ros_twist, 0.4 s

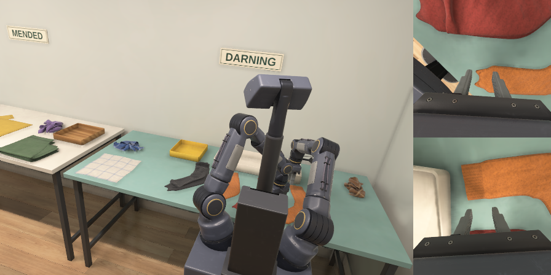R 615 -154 68, 0 0 -100, -98 -21 0, 39. L 338 -72 69, 0 1 -100, 74 -68 -1, 40. Base. Camera -789 18 861, 89 23 -40, 28 -96 8

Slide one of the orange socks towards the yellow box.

right_twist: {linear: {x: -0.003, y: -0.113, z: -0.025}, angular: {x: -0.01, y: -0.01, z: 0.03}}
right_gripper: {position: 0.039}
left_twist: {linear: {x: -0.008, y: -0.114, z: -0.028}, angular: {x: 0.01, y: 0.00, z: 0.05}}
left_gripper: {position: 0.040}
cmd_vel: {linear: {x: 0.000, y: 0.000}, angular: {z: 0.000}}
